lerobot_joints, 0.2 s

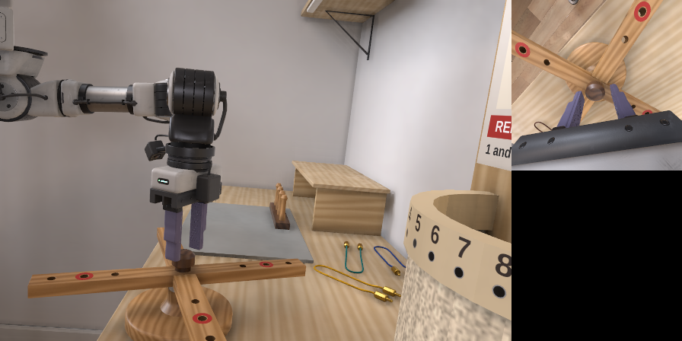R joints 24 94 89 88 87 92 126, 457 -525 120, 1 0 -100, 85 53 1, 46. Torso joints 626. Base. Camera 247 -1033 331, 53 83 -16, 85 -52 9
{"j1.pos": 23.8, "j2.pos": 93.9, "j3.pos": 88.7, "j4.pos": 87.7, "j5.pos": 86.6, "j6.pos": 91.7, "j7.pos": 126.4, "grip.pos": 42, "t1.pos": 625.8, "forward.pos": 0.0, "left.pos": 0.0, "turn_left.pos": 0.0}

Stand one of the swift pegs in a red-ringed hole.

{"j1.pos": 20.4, "j2.pos": 96.1, "j3.pos": 86.6, "j4.pos": 88.3, "j5.pos": 83.8, "j6.pos": 94.3, "j7.pos": 122.9, "grip.pos": 42, "t1.pos": 625.8, "forward.pos": 0.0, "left.pos": 0.0, "turn_left.pos": 0.0}
